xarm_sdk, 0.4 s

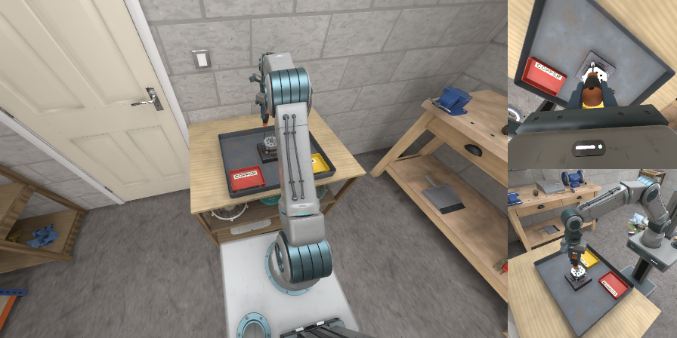R 689 -72 260, 0 1 -100, 65 -76 -1, 31. Base. Camera -4 135 756, 60 -13 -79, -21 -98 0
arm.set_servo_cartesian([688.7, -71.8, 259.8, -179.6, -0.4, 40.8])
arm.set_gripper_position(238)
base.move(0.0, 0.0, 0.0)

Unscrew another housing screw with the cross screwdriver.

arm.set_servo_cartesian([687.3, -71.5, 255.7, -179.9, -0.5, 94.7])
arm.set_gripper_position(1)
